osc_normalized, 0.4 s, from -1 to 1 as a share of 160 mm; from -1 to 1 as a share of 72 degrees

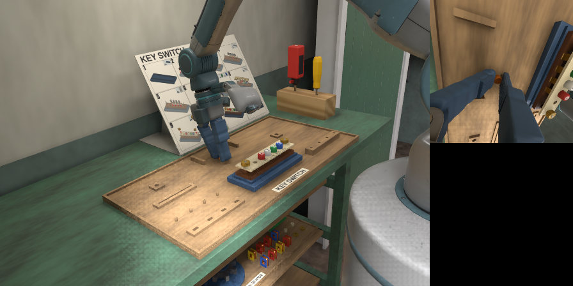R 556 132 24, -28 -10 -95, -91 -29 30, 13. Camera -243 485 442, 85 -35 -40, -41 -91 -6

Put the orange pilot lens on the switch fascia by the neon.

[-0.144, -0.022, 0.155, -0.001, 0.002, 0.000, 0.93]
